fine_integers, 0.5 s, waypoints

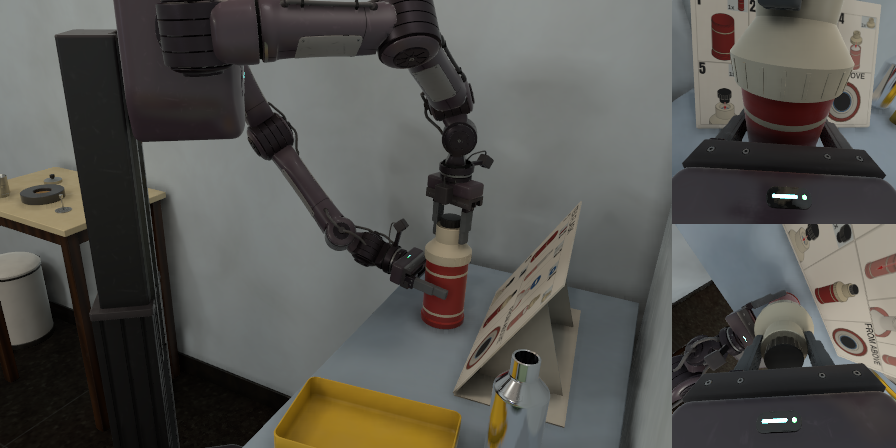R 557 -30 209, 0 0 -100, 49 -87 0, 58. L 564 -39 92, 72 -68 -15, -69 -73 0, 90. Base. Camera 103 -1059 682, 18 91 -38, 98 -19 1
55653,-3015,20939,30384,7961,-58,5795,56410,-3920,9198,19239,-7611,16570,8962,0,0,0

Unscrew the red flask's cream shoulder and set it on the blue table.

55617,-2954,20970,21232,23155,-46,4700,56416,-4081,9169,18316,-8697,15800,7900,-1,-7,-2
